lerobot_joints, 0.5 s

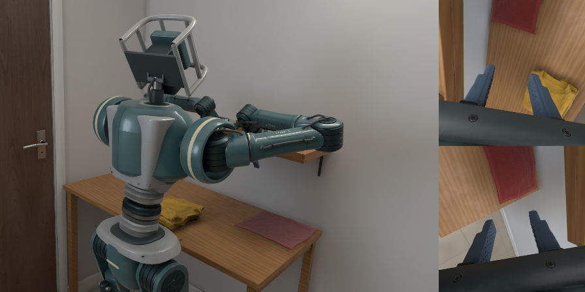R joints 107 45 -93 132 -108 87 -3, 425 -132 390, 55 1 -84, 84 1 55, 48. L joints 98 29 -85 125 68 -97 3, 428 66 391, 55 2 -83, -83 0 -55, 47. Torso joints 504. Base. Camera -679 -835 754, 75 62 -24, 65 -76 8
{"right_j1.pos": 106.6, "right_j2.pos": 44.8, "right_j3.pos": -92.6, "right_j4.pos": 131.9, "right_j5.pos": -108.2, "right_j6.pos": 86.6, "right_j7.pos": -2.6, "right_grip.pos": 43, "left_j1.pos": 98.3, "left_j2.pos": 29.1, "left_j3.pos": -84.6, "left_j4.pos": 124.8, "left_j5.pos": 68.0, "left_j6.pos": -97.4, "left_j7.pos": 3.4, "left_grip.pos": 43, "t1.pos": 504.1, "forward.pos": 0.0, "left.pos": 0.0, "turn_left.pos": 0.0}

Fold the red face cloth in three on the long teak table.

{"right_j1.pos": 98.8, "right_j2.pos": 45.4, "right_j3.pos": -99.0, "right_j4.pos": 129.1, "right_j5.pos": -109.1, "right_j6.pos": 81.2, "right_j7.pos": -4.7, "right_grip.pos": 47, "left_j1.pos": 90.0, "left_j2.pos": 27.6, "left_j3.pos": -90.1, "left_j4.pos": 120.9, "left_j5.pos": 67.2, "left_j6.pos": -92.1, "left_j7.pos": 3.2, "left_grip.pos": 47, "t1.pos": 506.4, "forward.pos": -0.1, "left.pos": 0.0, "turn_left.pos": 0.0}
